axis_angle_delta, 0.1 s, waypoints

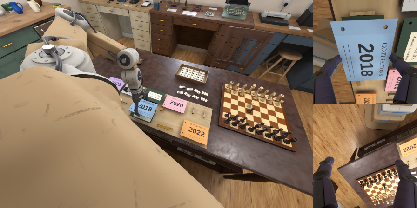R 324 -247 352, 0 0 -100, 0 100 0, 126, tips 0 -74 146, 0 74 147. L 210 383 85, 6 -9 -99, 87 49 0, 99, tips 0 59 146, 0 -56 147. Base. Head 52 56. Camera 60 58 637, 34 44 -83, 79 -62 0

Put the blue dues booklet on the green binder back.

right position: 0.1 -0.1 0.0
left position: -0.6 0.6 -0.1; rotation: 0.41 0.91 0.08 0.4; gripper: 8.4; thumb: 0.0 -1.8 0.1; index: 0.0 2.6 -0.1
base: 0.0 0.0 0.0
head: -0.1 0.0
